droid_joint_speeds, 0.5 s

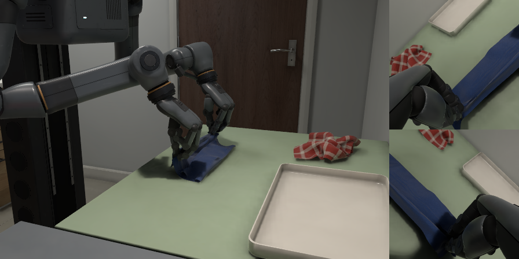R joints -10 22 -44 126 -7 -81 38, 379 -79 55, -17 0 -99, 97 15 -17, 0, tips 15 38 124, 24 49 125, 6 50 125, -14 43 56. L joints -17 21 -31 130 1 -78 22, 384 147 55, -17 0 -98, -97 19 17, 0, tips 16 -42 123, 24 -50 125, 6 -46 124, -14 -43 56. Torso joints 726. Base. Camera 715 -835 333, -36 90 -26, 93 37 0

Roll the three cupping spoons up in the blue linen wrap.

[0.50, -0.25, 0.33, -0.37, 0.63, -0.57, -0.16, 1.00, 0.000, 0.000, 0.000, 0.000, 0.000, 0.000, 0.000, 0.000, 0.000, 0.000, 0.000, 0.000, 0.61, -0.16, 0.22, -0.41, 0.51, -0.67, -0.03, 1.00, -0.001, 0.002, 0.002, 0.000, 0.000, 0.000, 0.000, 0.000, 0.000, 0.000, 0.000, 0.000, 0.000, 0.000, 0.000, 0.000]
